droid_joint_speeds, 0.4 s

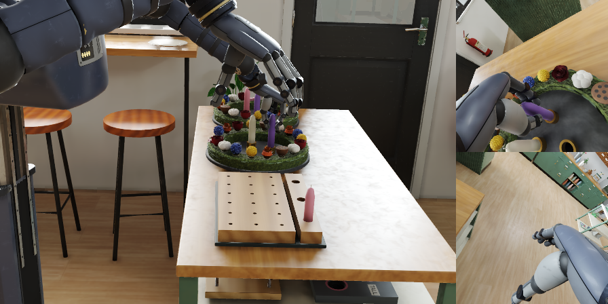R joints 91 66 -71 122 -109 86 -126, 500 -268 410, 0 0 -100, 100 0 0, 96, tips 15 -12 123, 21 106 124, 4 106 125, -13 107 122, -28 104 102. L joints 24 86 -56 90 46 -33 65, 455 601 107, 0 0 -100, -84 -54 0, 14, tips 15 -30 124, 24 -58 125, 6 -60 125, -10 -43 56, -22 -42 51. Torso joints 799. Base. Camera 603 -1109 640, -15 93 -34, 98 18 3

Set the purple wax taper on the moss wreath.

[0.00, 0.00, 0.00, 0.00, 0.00, 0.00, 0.00, 0.00, 0.000, 0.000, 0.000, 0.000, 0.000, 0.000, 0.000, 0.000, 0.000, 0.000, 0.000, 0.000, 0.000, 0.000, 0.000, -0.04, -0.07, -0.02, -0.08, -0.07, 0.05, 0.04, 1.00, -0.003, 0.033, 0.009, 0.003, -0.018, 0.005, 0.001, -0.016, 0.006, 0.000, 0.000, 0.000, 0.000, 0.000, 0.000, 0.000, 0.000, 0.000, 0.000]
